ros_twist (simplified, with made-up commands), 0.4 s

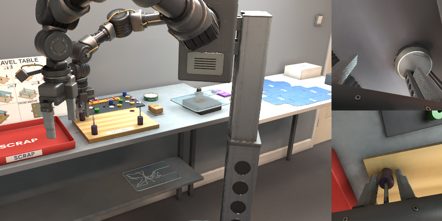R 585 -57 894, 0 0 -100, -75 -66 0, 34. L 396 494 1102, 0 0 -100, 0 -100 0, 110. Base. Camera 7 1233 1453, 14 -92 -36, -99 -16 2

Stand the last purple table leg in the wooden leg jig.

right_twist: {linear: {x: 0.000, y: 0.000, z: 0.053}, angular: {x: 0.00, y: 0.00, z: 0.00}}
right_gripper: {position: 0.034}
left_twist: {linear: {x: 0.000, y: 0.000, z: 0.000}, angular: {x: 0.00, y: 0.00, z: 0.00}}
left_gripper: {position: 0.110}
cmd_vel: {linear: {x: 0.000, y: 0.000}, angular: {z: 0.000}}
